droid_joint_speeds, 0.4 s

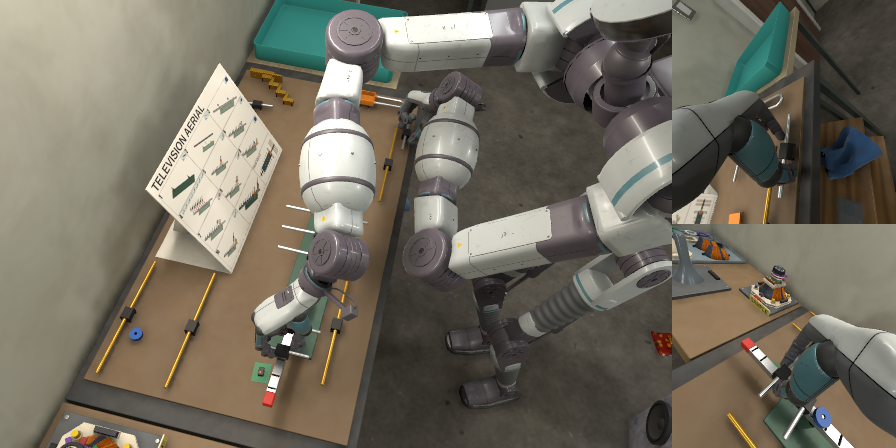R joints 113 8 -106 91 48 -63 99, 733 243 104, -1 18 -98, 100 7 0, 14, tips 22 34 153, 23 81 155, 9 56 79. L joints 68 -10 -92 108 13 -85 24, 329 -416 33, 33 8 -94, -22 97 1, 30, tips 21 -23 153, 22 -92 154, 9 -54 93. Torso joints 467. Base. Camera 730 688 1119, -11 -58 -80, -99 13 5

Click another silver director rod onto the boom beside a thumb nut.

[-0.06, -0.01, -0.02, -0.04, -0.05, 0.02, 0.01, 1.00, 0.000, 0.000, 0.000, 0.000, 0.000, 0.000, 0.000, 0.000, 0.000, 0.10, 0.09, -0.01, 0.04, 0.25, 0.30, -0.33, 0.81, 0.000, -0.007, 0.000, 0.000, 0.008, 0.000, 0.000, 0.000, 0.000, 0.000, 0.000, 0.000, 0.000]
